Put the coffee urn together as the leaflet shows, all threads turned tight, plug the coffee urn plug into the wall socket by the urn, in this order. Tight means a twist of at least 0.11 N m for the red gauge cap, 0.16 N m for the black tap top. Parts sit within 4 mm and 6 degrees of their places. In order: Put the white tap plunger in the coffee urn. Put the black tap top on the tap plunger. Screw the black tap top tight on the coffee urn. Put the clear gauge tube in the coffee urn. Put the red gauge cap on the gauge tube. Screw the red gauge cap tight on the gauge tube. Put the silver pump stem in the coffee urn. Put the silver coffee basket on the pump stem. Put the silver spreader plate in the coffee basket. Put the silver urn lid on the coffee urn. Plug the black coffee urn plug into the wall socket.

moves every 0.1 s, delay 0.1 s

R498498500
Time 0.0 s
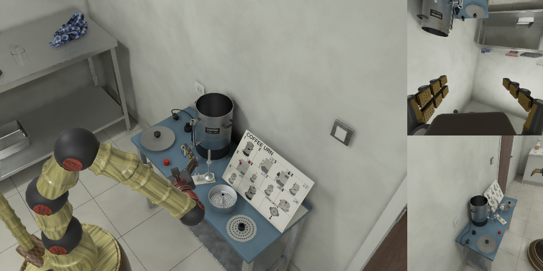C546 R470756471467510594409521465132e422671403

B502501500
B506504500
B513508500
B520513500
B526517499
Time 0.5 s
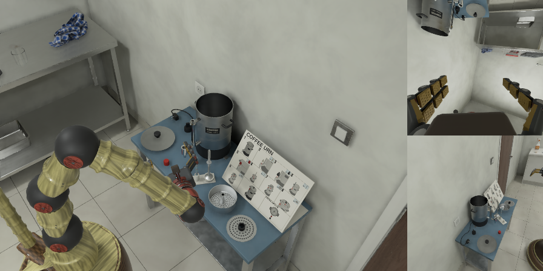C546 R470755475467510594408520465132e422671407

B531521499
B536524499
B540526499
B543528499
R499499499 B545529500
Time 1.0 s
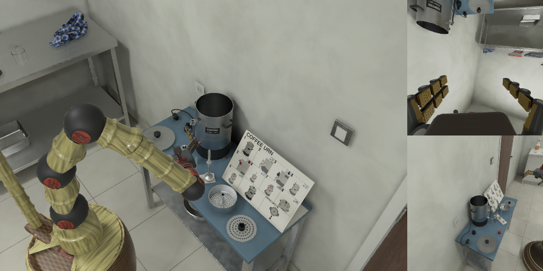C546 R470755497467510594408520466132e422671427

B547530500
B547531499
B546530499
B544529499
B542527499
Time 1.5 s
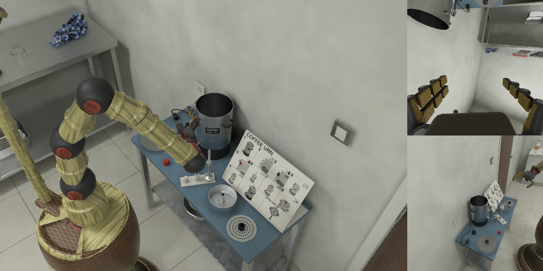C546 R471756525467510594408520466132e423671455

B538525499
B533521500
B527518500
B522514499
B516510499
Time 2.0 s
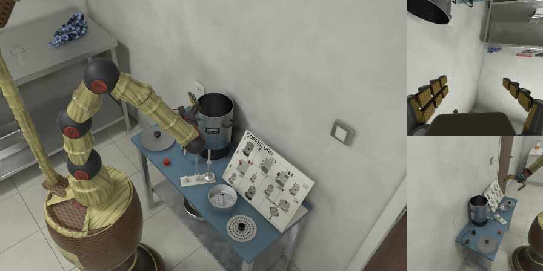C546 R471756546467510594408520466132e423671477

B509506500
hold
hold
hold
hold
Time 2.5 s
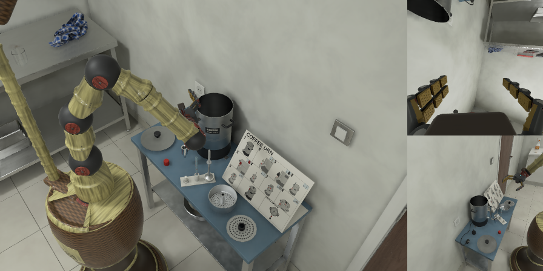C546 R471755549467510594408521466132e423671482

hold
hold
hold
hold
hold
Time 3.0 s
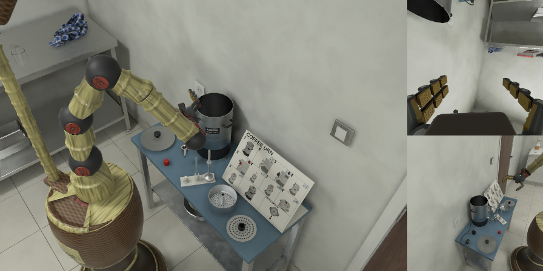C546 R471756550467510594408520466132e423671482

R498502500e502504501
R498508500e502509501
R498514500e502516501
R499520500e503521501
R499525500e505524501
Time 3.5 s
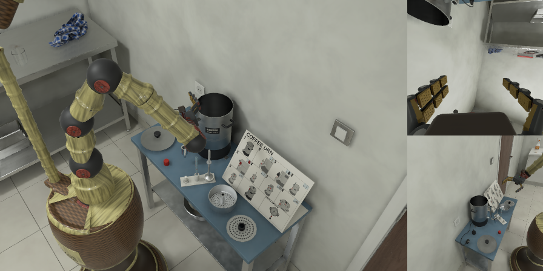C546 R471760550467510594408520466132e424675482

R498523499e503523501
R498519499e501522500
R498518499e500521500
R498519500e501522501
R498520500e501522501
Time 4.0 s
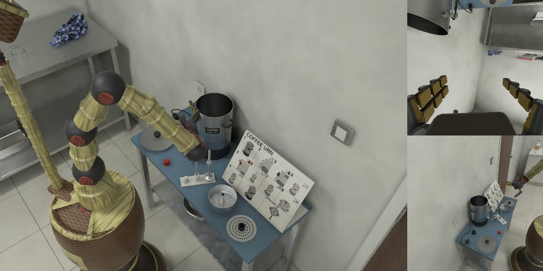C546 R471773549467510594408520466132e424686482

R499521500e502522501
R499520500e502522501
R498518500e500521500
R498519500e500521500
R498519499e501522500
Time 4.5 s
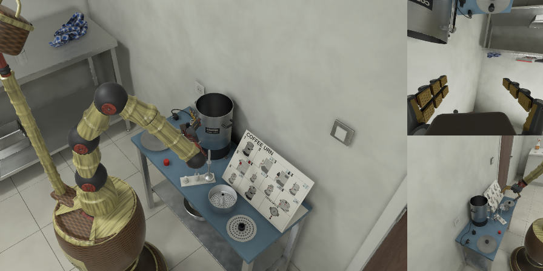C546 R471784550467510594408520466132e424697482

R499519499e501522500
R499515499e497520500
R498508500e497514500
hold
R498499500
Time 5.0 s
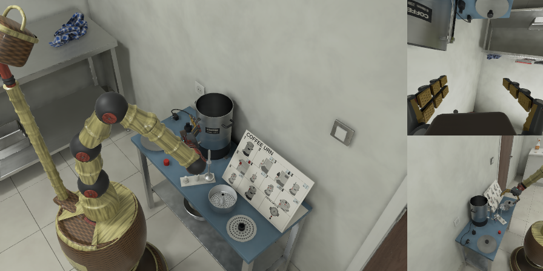C546 R471792550467510594408520466132e423707482

hold
hold
hold
R497501500497497497500
R495505500493494494500
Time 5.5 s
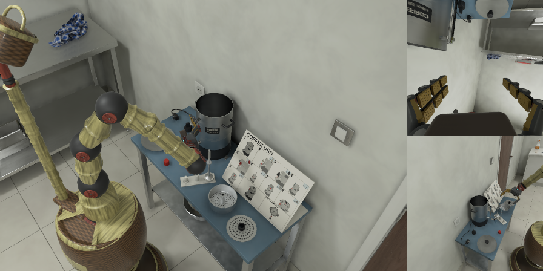C546 R471792550467510594408520466132e423707482

R494509501489490489500
R493512500485487485500
R492514499483484481500
R493515497482483478500
R495515496483482476500
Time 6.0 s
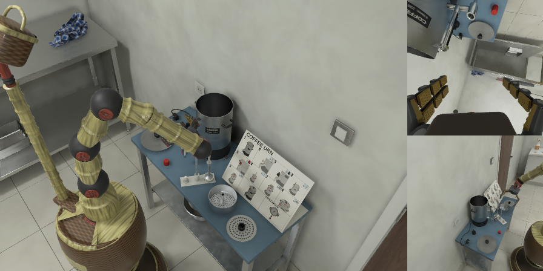C546 R469799550454541579425530441132e419705485

R497514495485481475500
R499513495486481475500
R500512494487481474500
R502510495489481474500
R503508495490481474500
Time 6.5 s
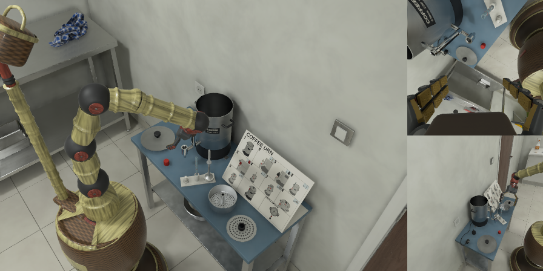C546 R468807547460578548466536413132e409702488

R505507496491480474500
R506506497492480473500
R507505498493480473500
R507504498494479474500
R508502499495479474500
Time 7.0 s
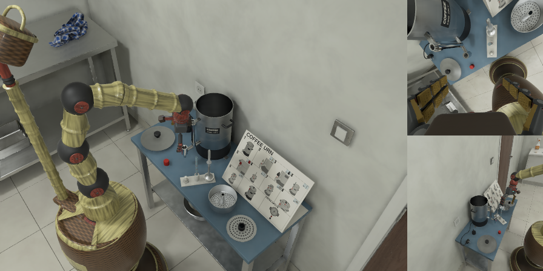C546 R472811546489596524516526405132e396700486

R508501500496479474500
R507499502497480476500
R505498502498482479500
R504498502499487484500
R503499500499492489500
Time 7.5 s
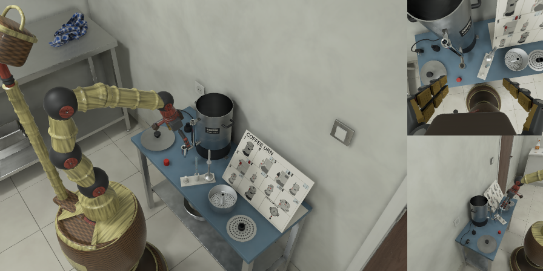C546 R475811547522596520555504417132e384700479

R501499500500496495500
hold
hold
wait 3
R500498498
R500498497
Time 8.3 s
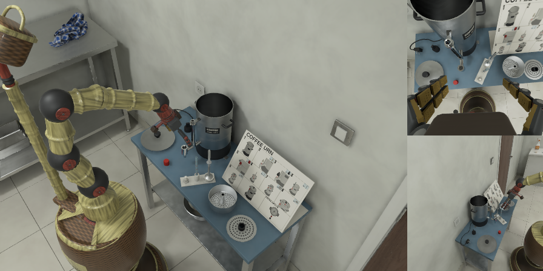C546 R476811548527594521560500420132e381701477

hold
hold
hold
R500501497500501500460
R501507495500501500460
R502525493500501499460
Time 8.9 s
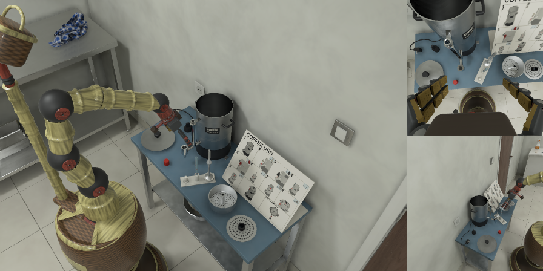C546 R476811547527594520559500420132e381701477

R503543492500502499500
R502555492500502500460
R502556493500502500460
R501557492499502502460
R501556492498502503460
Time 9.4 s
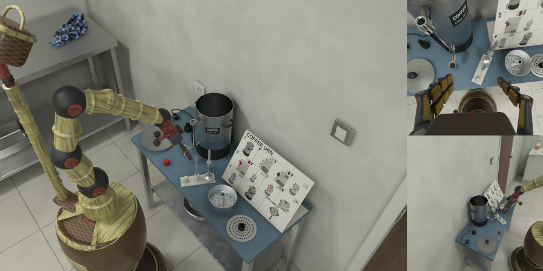C546 R477833544528594519557500418107e391702484

R501556493497501505460
R501553494496501505460
R501543495497501504461
R500531497
R499515498
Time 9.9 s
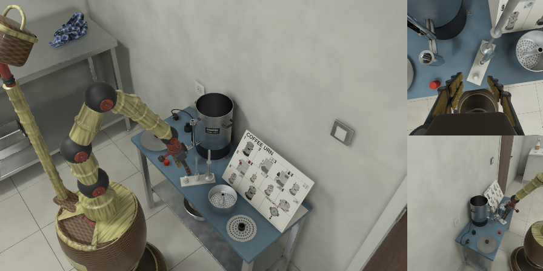C546 R478861541520597513555500416061e413709498

R498504498
hold
hold
hold
hold
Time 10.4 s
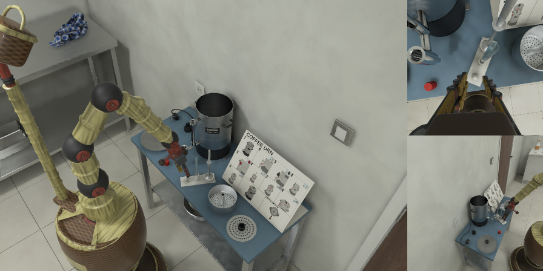C546 R478866540520597513555500416040e415711500

R500499500
hold
hold
R500498500
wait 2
R498508498
R497517497500500500488
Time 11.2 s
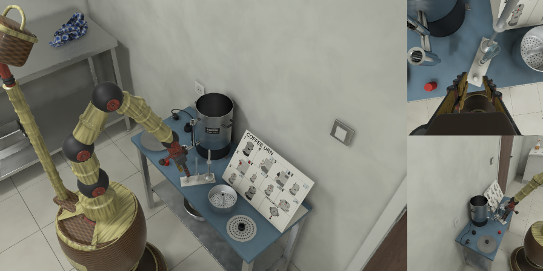C546 R478866541520597513555500416040e416711500

R497522498
R499518499
R499510499
hold
hold
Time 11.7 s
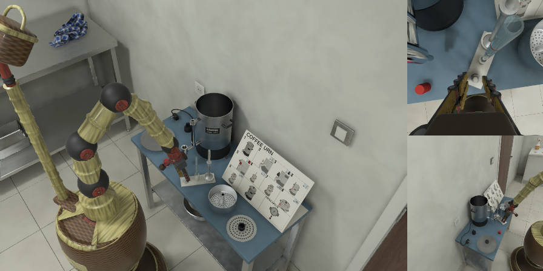C546 R478875540520597513555500416034e422715504

R500498499500500500472
hold
hold
hold
hold
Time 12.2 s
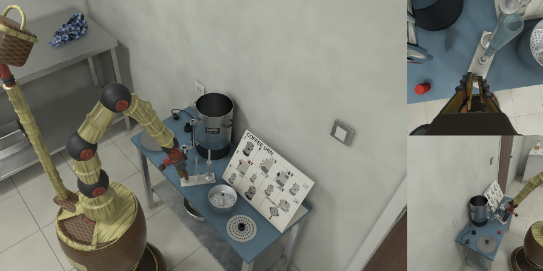C546 R478875540520597513555500416011e422715504

hold
hold
hold
hold
hold
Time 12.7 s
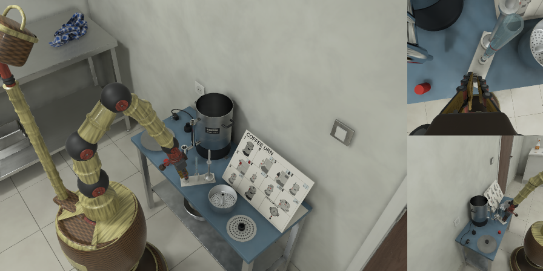C546 R478875540520597513555500416010e422715504

R499488499
R499475500
R499460503500499500500
R499451508500498500500
R499447517500496500500
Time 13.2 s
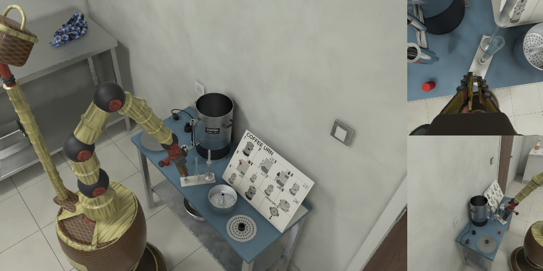C546 R478866541521597513555500416010e415711500

R498449525500495501500
R498453533500493501500
R498458539500492501500
R498466544500491500500
R498475545500491500500
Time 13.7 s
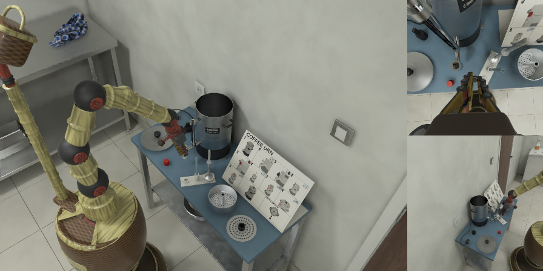C546 R477841555519597515563499422010e403705495

R498490536501493501500
R498503524501496501500
R499506511
R499502503
hold
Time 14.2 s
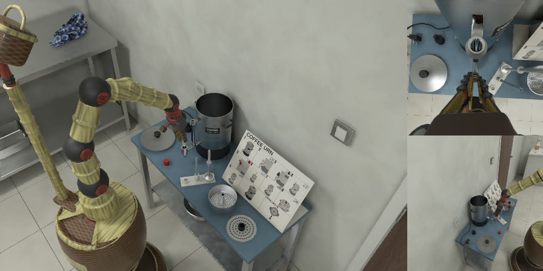C546 R476837571517597516570499429010e406706501

hold
hold
hold
R500506500
R499512499
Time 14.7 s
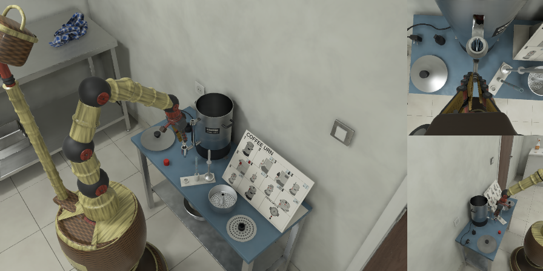C546 R476837571517597516570500429010e406706501

R499517499
R499516499
R499517499
R499515499
R499509499
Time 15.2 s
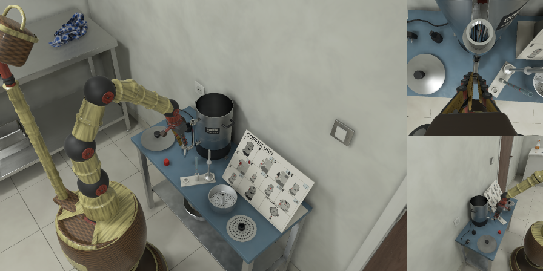C546 R476846571517597516570500429010e409708504

R500502499
hold
hold
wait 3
R499498498
hold
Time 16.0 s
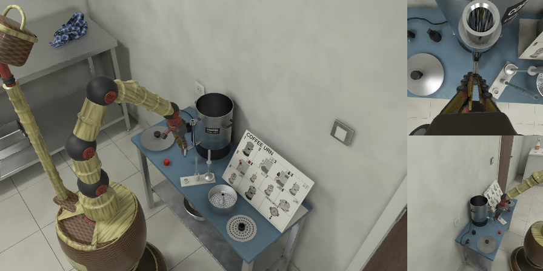C546 R476848571517597516570500429010e410709505

hold
hold
R500499499500499500518
hold
hold
hold
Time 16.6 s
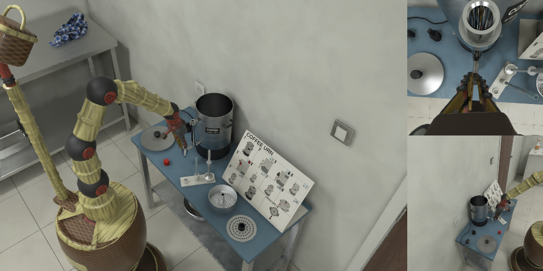C546 R476848571517597516571500430010e410708505

hold
hold
hold
hold
hold
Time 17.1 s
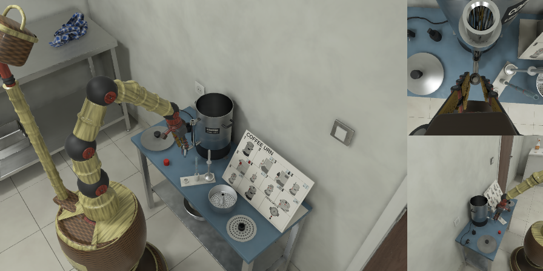C546 R476848571517597516571500430028e410708505

hold
R500489499
R499478499500498499512
R497463499499492498500
R494455499498485496500
R490448502497477494500
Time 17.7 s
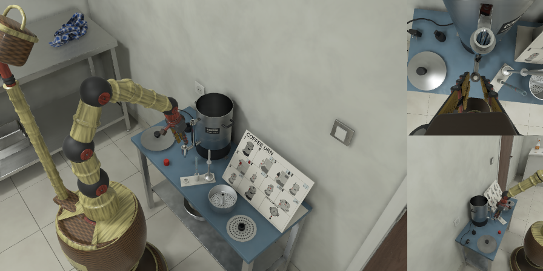C546 R475838571518597517576497435028e406706501

R483449505496471492500
R477456514496466490500
R474466523496463490500
R478484534495461490500
R485499543494461489500
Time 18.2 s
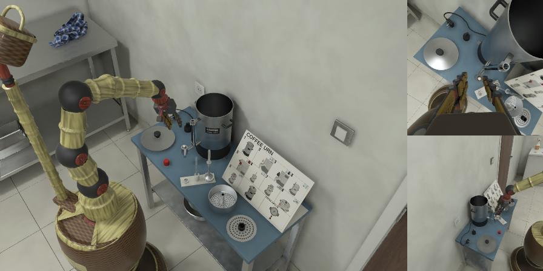C546 R465816578523595522597480487040e393702489

R494513547493461489500
R500518547492461490500
R506522545491461490500
R509524543490461491500
R512527542488461492500
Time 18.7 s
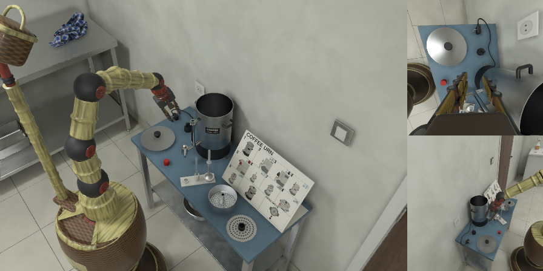C546 R464825602524594523576467556040e400705505

R515529542486462493500
R516532541485464495500
R517533539486465497500
R518535536487467498500
R518536533488470499500
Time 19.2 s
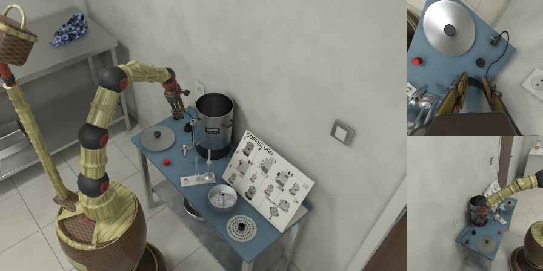C546 R472841624519597512521484597040e414718533

R517539528490474499500
R514539522492479499500
R509533513495485499500
R504523506498490500500
R501511501
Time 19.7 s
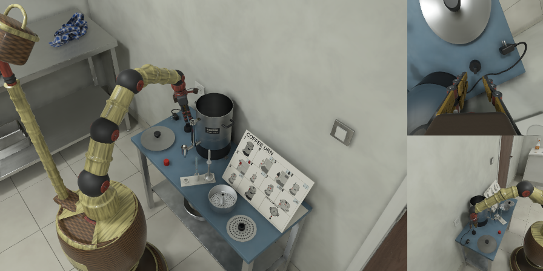C546 R479861636517599503482501598040e424736553

R501503499
hold
hold
R499506498
R498513498
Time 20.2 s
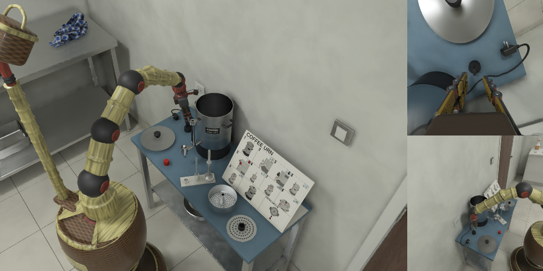C546 R479863636517599504480500598040e425738555

R498517498
R499516499500500499486
R499515498
R500513498
R500506498
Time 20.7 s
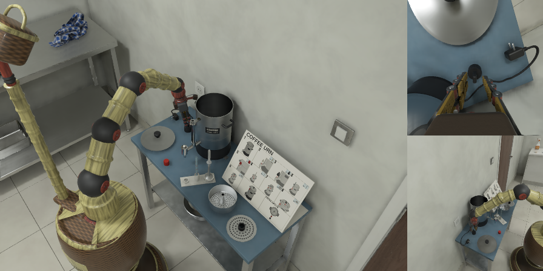C546 R478872636518598503480501598040e426742557

R500501499
hold
R500498499500500501469
hold
hold
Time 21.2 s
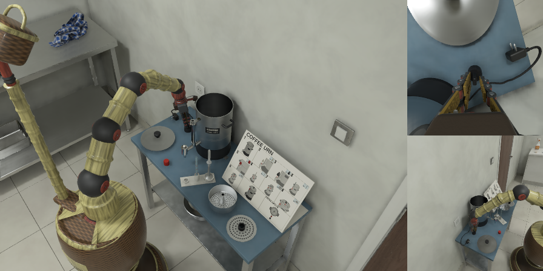C546 R478874636517599503480500598020e426743558

hold
hold
hold
hold
hold
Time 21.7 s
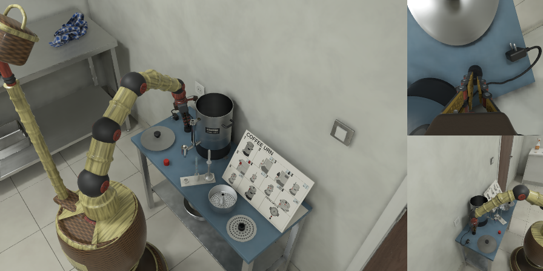C546 R478874636517599503480500598009e426743558

hold
hold
R500489499
R500478498
R499463497
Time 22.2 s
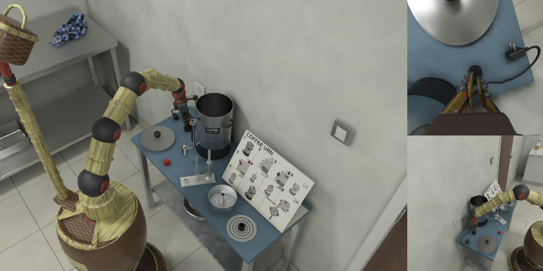C546 R478871636517599503480500598009e426743558

R498454495
R496447493500500500500
R494446489
R492446485
R491448481
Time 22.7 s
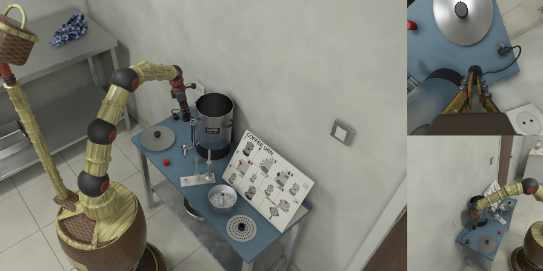C546 R476847633517598504480500598009e421730548

R489450476
R487453472
R485457467
R484461462499501500500
R484467457499502500500
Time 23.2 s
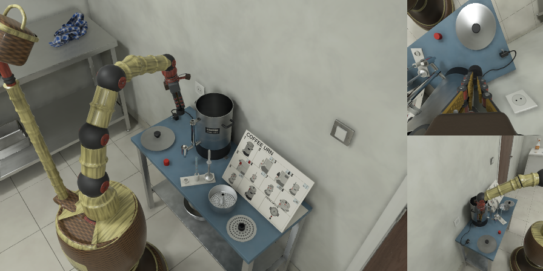C546 R469823619517598504480500598009e413716532

R485472453499502501500
R487481449499503501500
R489488447499504501500
R494499445499505500500
R501508446499507500500
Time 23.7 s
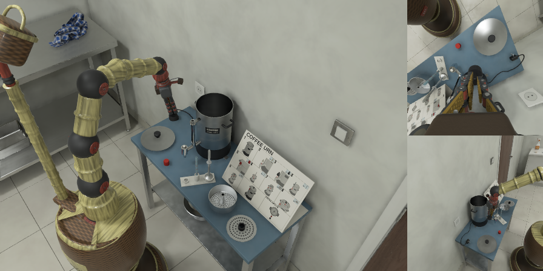C546 R462813595518598504485499599009e402705510

R510519450499508500500
R518526457499509501500
R525532468499509501500
R528532479499508500500
R524527488499506499500
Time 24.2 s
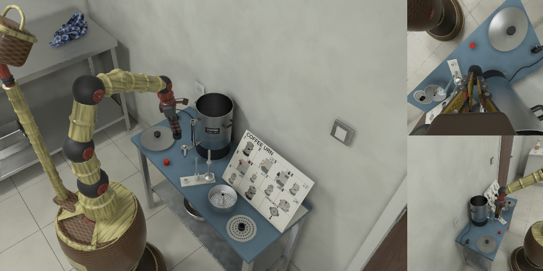C546 R470825573516599500499500600009e401704501

R517519494500504499500
R508509497
hold
hold
hold
